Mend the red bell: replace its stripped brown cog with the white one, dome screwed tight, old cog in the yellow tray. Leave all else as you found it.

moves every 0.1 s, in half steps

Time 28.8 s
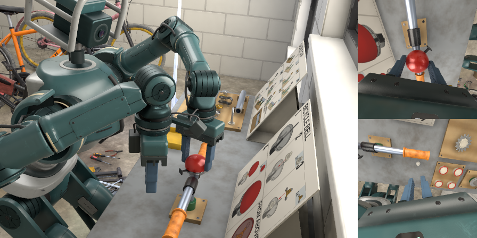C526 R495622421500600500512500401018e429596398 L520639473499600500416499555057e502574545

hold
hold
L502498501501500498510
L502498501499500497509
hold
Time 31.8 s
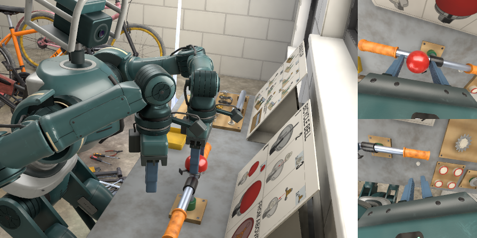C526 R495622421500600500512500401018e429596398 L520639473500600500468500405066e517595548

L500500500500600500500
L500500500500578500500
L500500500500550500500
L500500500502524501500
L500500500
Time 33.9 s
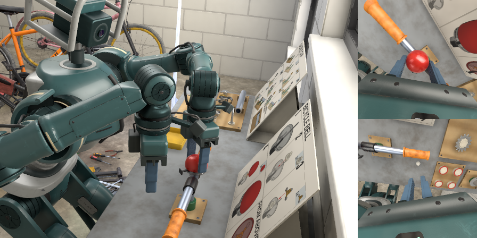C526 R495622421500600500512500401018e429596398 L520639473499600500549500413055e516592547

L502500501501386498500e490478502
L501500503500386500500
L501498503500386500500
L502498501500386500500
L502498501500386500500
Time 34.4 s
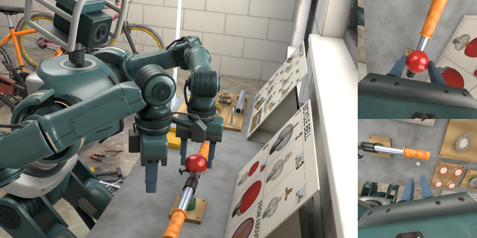C526 R495622421500600500512500401018e429596398 L520639473500600500600500498055e514588548

L502498501500386500500
L502498501500386500500
L502498501500386500500e485474500
L502498501500386500500
L502498501500386500500
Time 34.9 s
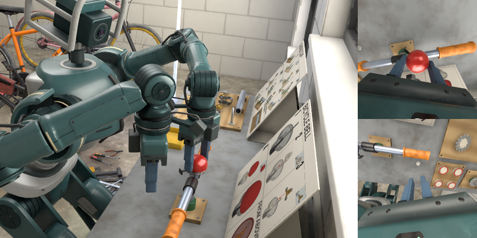C526 R495622421500600500512500401018e429596398 L520639473500600500553500585055e511582547

L502498501500384500500
L502498501498386499500
L502498501498386499500
L502496501497386501500
L502496501497386501500
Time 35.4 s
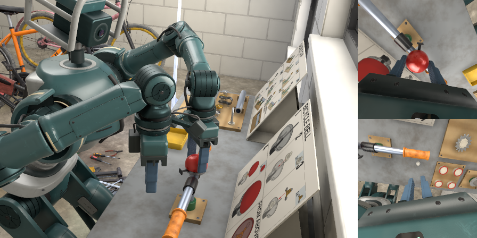C526 R495622421500600500512500401018e429596398 L520639473499600500453500589055e507578547

L502496501498398499500
L502496501498420499500
L502496501498450499500e484486497
L502496501498478499500
hold
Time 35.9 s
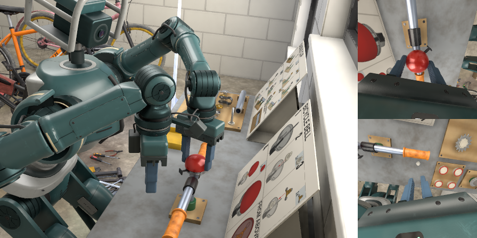C526 R495622421500600500512500401018e429596398 L520639473499600500416499555055e503574546

hold
hold
L500500500500500500500
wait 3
L500500500500500500511
hold
hold
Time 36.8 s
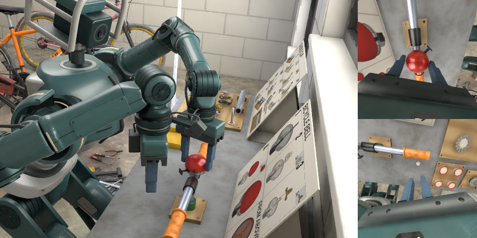C526 R495622421500600500512500401018e429596398 L520639473499600500416499554064e503574546

hold
L500500500500510500500
L500498500499530497500
L500498500499556497500
L499498502500586500500
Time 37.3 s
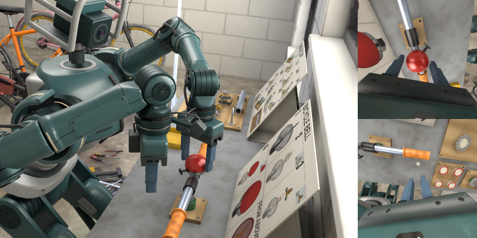C526 R495622421500600500512500401018e429596398 L520639473500600500430501571066e504575546

L502500501502604501500
L502500501501612498500
L500500500501614498500
L498500499500614500500
L500500500500612500500
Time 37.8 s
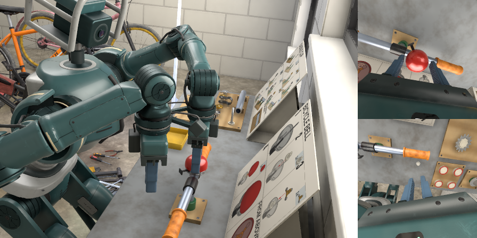C526 R495622421500600500512500401018e429596398 L520639473500600500522500598066e509581548

L500500500500612500500
L500500500501614498500
L500502500501614498500
L500502500501614498500e507512499
L500500500502612501500
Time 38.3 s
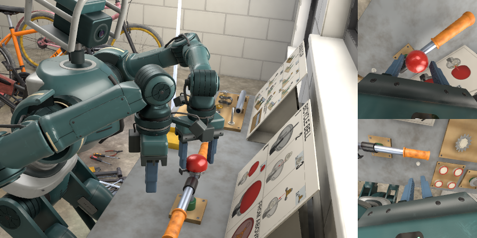C526 R495622421500600500512500401018e429596398 L520639473500600500595500531066e513586548

L500500500502612501500
L500502500500614500500
L500500500500614500500
L500500500500614500500
L500500500500614500500
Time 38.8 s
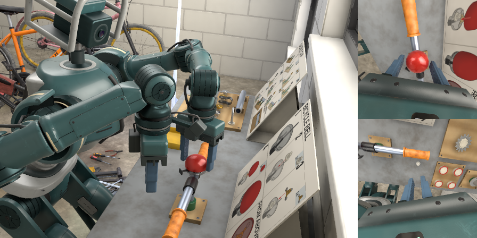C526 R495622421500600500512500401018e429596398 L520639473500600500575500434066e515590548

L499500502501614498500
L500500500501612498500
L500502500500614500500
L500500500502614501500
L500500500502612501500
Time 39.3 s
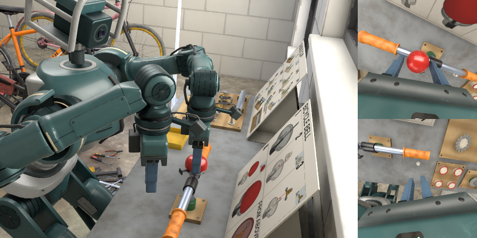C526 R495622421500600500512500401018e429596398 L520639473500600500482500402066e517595548

L500500500500604500500
L498500499500584500500
L500500500501558498500
L500500500500528500500
L500500500500508500500
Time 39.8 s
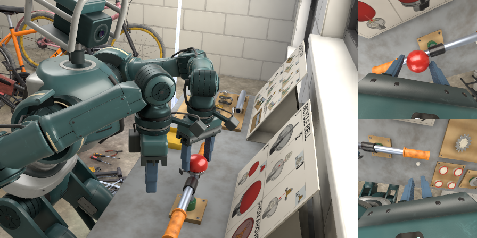C526 R495622421500600500512500401018e429596398 L520639473500600500426500433066e517597547

L500500500
L500500500500500500479
hold
L500500500
hold
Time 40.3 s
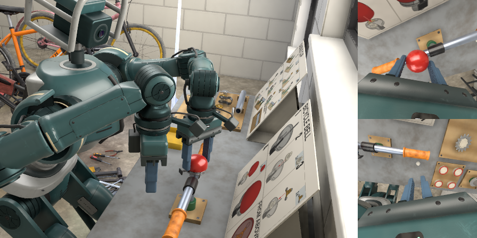C526 R495622421500600500512500401018e429596398 L520639473500600500425499434057e517597547

hold
hold
L502500501501490498500
L502500501500468500500e497488501
L502500501500442500500
L502500501500414500500
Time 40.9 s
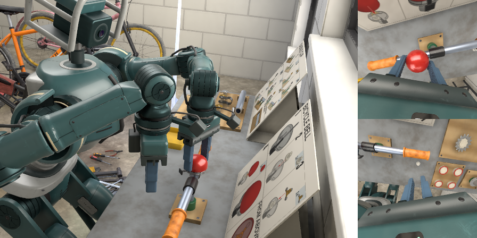C526 R495621421500600500512500401018e429596398 L519639473500600500441499419057e517595547

L502500501500394500500
L502500501500386500500
L501500503500386500500
L501500503500386500500
L501498503500386500500
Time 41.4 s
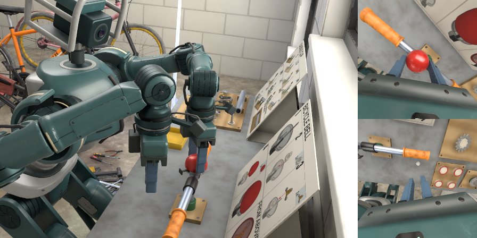C526 R495622421500600500512500401018e429596398 L519639473500600500536500407057e516592548

L501498503500384500500
L501498503500384500500
L501498503500386500500e490478502
L501498503500386500500
L501498503500386500500
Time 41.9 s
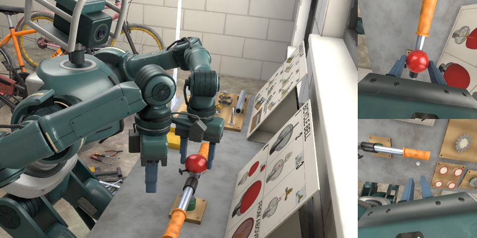C526 R495622421500600500512500401018e429596398 L520639473500600500599500483057e514588548

L501498503500386500500
L501498503500384500500
L501498503500384500500
L501498503499386502500
L501498503499386502500e483476499
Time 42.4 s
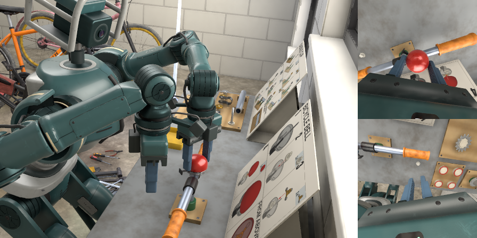C526 R495622421500600500512500401018e429596398 L520639473500600500565500576057e511584548

L499498502499384502500
L499496502499384502500
L499496502497386501500
L499496502498386499500
L499496502498386499500
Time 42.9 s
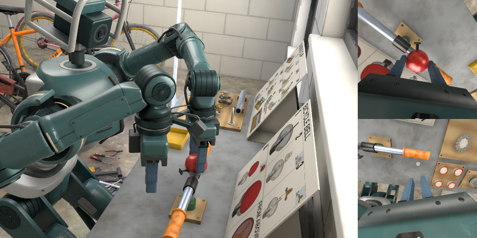C526 R495622421500600500512500401018e429596398 L520639473500600500467500594057e507578547

L500496500498394499500
L500496500498414499500
L500496500498442499500
L500496500498472499500
hold
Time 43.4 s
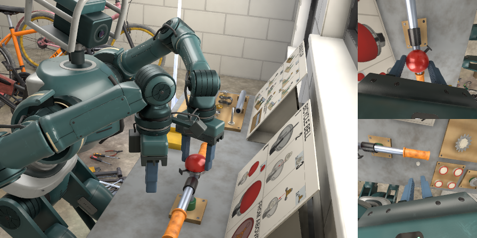C526 R495622421500600500512500401018e429596398 L520639473500600500416500555057e503575546

hold
L500496500500500500510
L500496500500500500509
hold
hold
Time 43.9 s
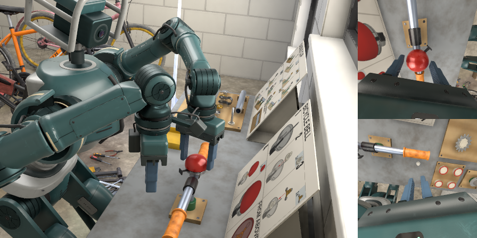C526 R495622421500600500512500401018e429596398 L520638473500600500416500555066e503575546

hold
L500500500500518500500
L500500500500542500500
L500502500501572498500
L500502500501598498500
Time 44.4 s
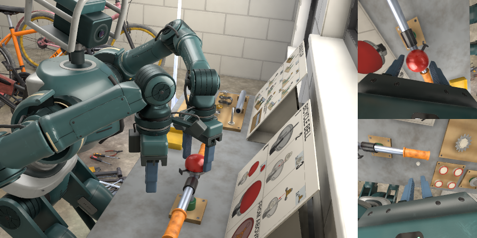C526 R495622421500600500512500401018e429596398 L520639473500600500443500582066e505576546

L500502500500610500500
L502500501500612500500
L500500500500614500500e514514504
L499500502501614498500
L500500500501614498500
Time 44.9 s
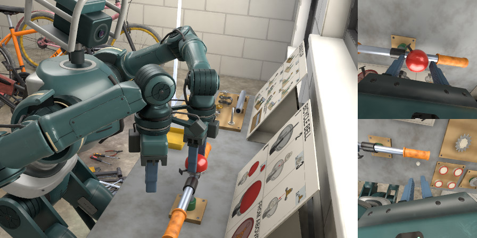C526 R495622421500600500512500401018e429596398 L520638473500600500541500591066e509581548

L500502500500614500500
L500500500502612501500
L500500500500612500500
L500500500500614500500
L500500500500614500500
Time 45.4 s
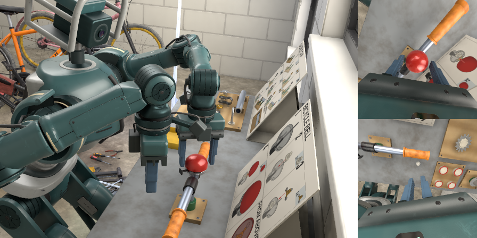C526 R495622421500600500512500401018e429596398 L520639473500600500599500511066e513587548

L500500500501614498500
L500502500501614498500
L500502500500614500500
L500500500502612501500
L500500500500612500500e503508499
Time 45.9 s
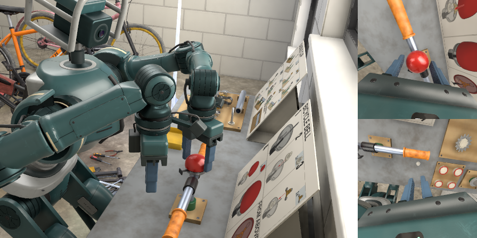C526 R495622421500600500512500401018e429596398 L520638473500600500560500420066e515591548

L498500499500614500500
L500500500501614498500
L500500500501614498500
L500500500500614500500
L500500500502612501500
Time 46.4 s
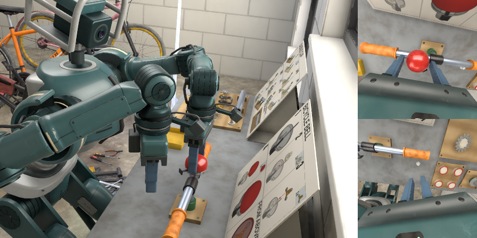C526 R495622421500600500512500401018e429596398 L520638473500600499462499408066e516594548

L502500501502594501500
L500500500500572500500
L500502500500542500500
hold
hold
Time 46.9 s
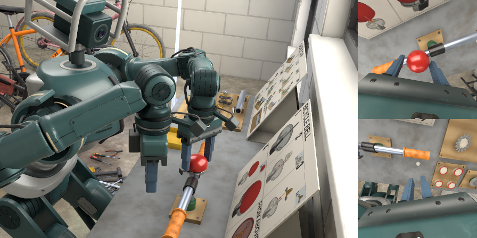C526 R495622421500600500512500401018e429596398 L520639473500600500426500433066e517596547

L500500500500500500479
hold
hold
L501498503
L501498503501498498500
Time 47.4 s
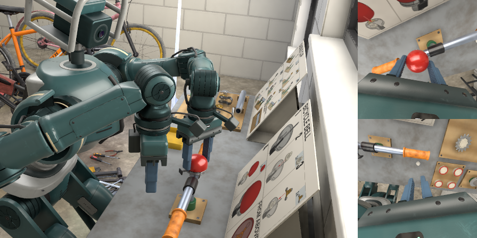C526 R495622421500600500512500401018e429596398 L520639473499600500425499433056e517597547

L501498503501480498500
L501498503500458500500
L501498503500430500500
L501498503500404500500
L501498503500390500500
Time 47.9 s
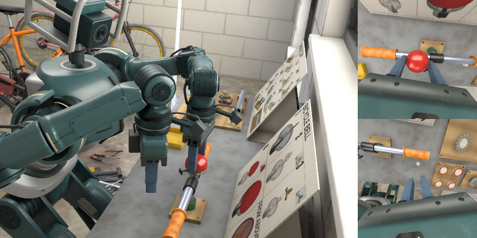C526 R495622421500600500512500401018e429596398 L520639473500600500473500404055e517595547

L501498503500388500500
L501498503500388500500e495480502
L501498503500386500500
L501498503500386500500
L501498503500388500500
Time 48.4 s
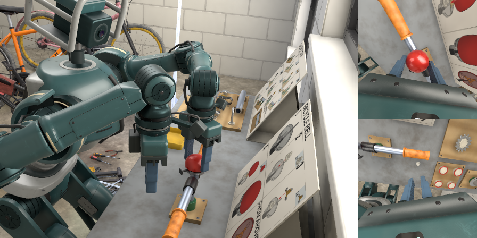C526 R495622421500600500512500401018e429596398 L520639473500600500568500426055e515591548

L501498503500388500500
L501498503500388500500
L501498503500388500500
L501496503500386500500e488476502
L501496503500386500500
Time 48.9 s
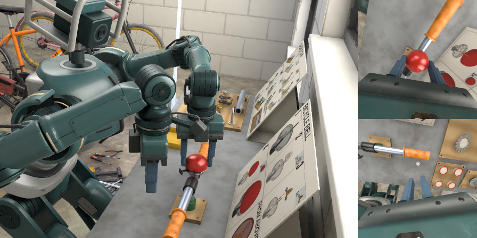C526 R495622421500600500512500401018e429596398 L520639473500600500598500518055e513587548

L501496503500388500500
L501496503500388500500
L501496503500388500500
L501496503500386500500
L501496503500386500500
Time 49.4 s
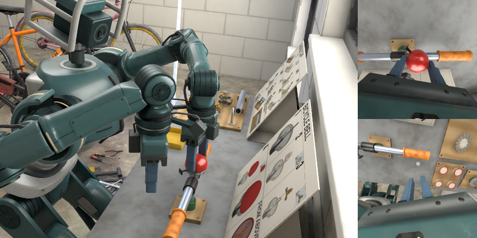C526 R495622421500600500512500401018e429596398 L520639473500600500537500593055e511583548

L501496503499386502500
L499496502497388501500e481474498
L499496502498406499500
L500496500500430500500
L500498500502460501500
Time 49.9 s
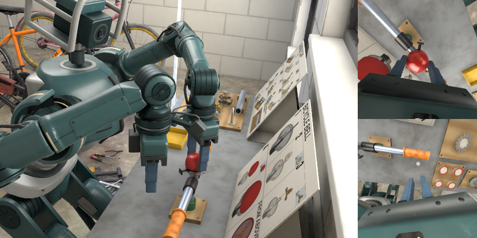C526 R495622421500600500512500401018e429596398 L520638473500600500458500591055e506578547

L500500500500484500500
hold
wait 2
L500498500
L500494500
L500492500
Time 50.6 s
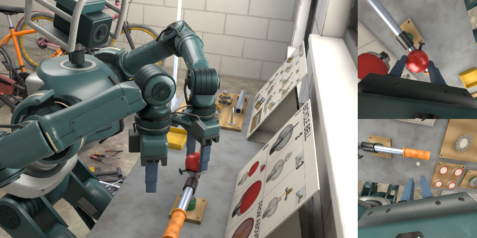C526 R495622421500600500512500401018e429596398 L520638473500600500455500589055e506577547

L500492500
L500494500
hold
hold
L500478500
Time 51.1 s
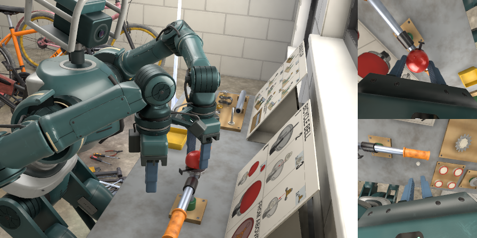C526 R495622421500600500512500401018e429596398 L520637473500600500455500589055e506577547

L497458501500502500500
L492452508500520500500
L488460512500540500500
L487476514500566500500
L487490516502586501500
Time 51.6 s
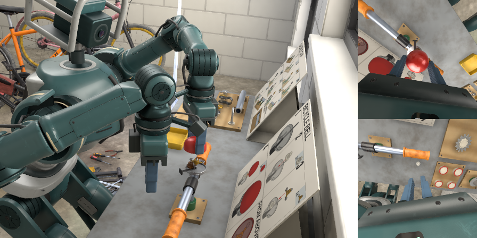C526 R495622421500600500512500401018e429596398 L518627475500600500481500598055e505574550

L486500518502594501500
L485504520500596500500
L483506519500596500500
L483506519500596500500
L483506519500596500500
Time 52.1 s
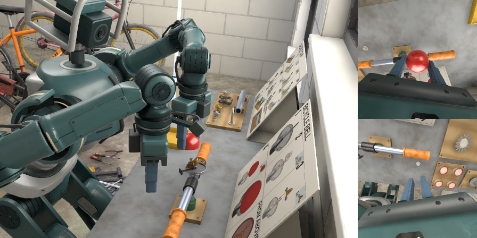C526 R495622421500600500512500401018e429596398 L514628480500600500563500577055e511577555

L482506521500596500500
L481506520502596501500e514510517
L482506521502596501500
L483506519500596500500
L483506519500596500500
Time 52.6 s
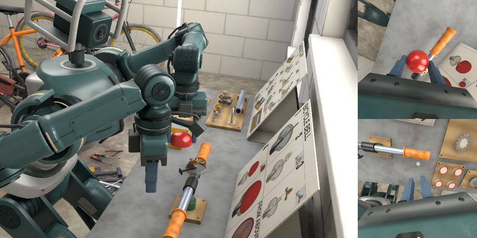C526 R495622421500600500512500401018e429596398 L509629485500600500600500500055e516581560

L483506519500598500500
L484508517500598500500
L487510516500596500500
L487510516502596501500
L487510514502596501500
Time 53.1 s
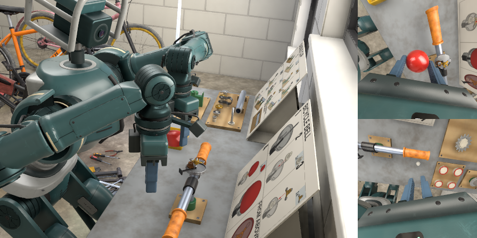C526 R495622421500600500512500401018e429596398 L505631490499600500563500422055e520587563

L487512514501596498500e510520507
L488514512500596500500e510520507
L488518512500592500500
L484538517500572500500
L482562523500546500500
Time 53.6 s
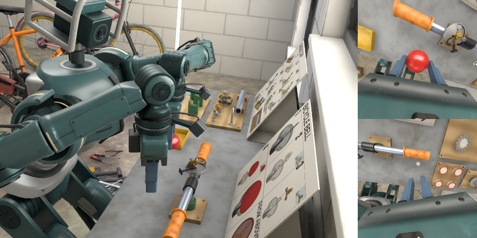C526 R495622421500600500512500401018e429596398 L501637493500600500487500401055e523594564

L486580518502522501500
L494588508
L499582502
L500568500
L500550500
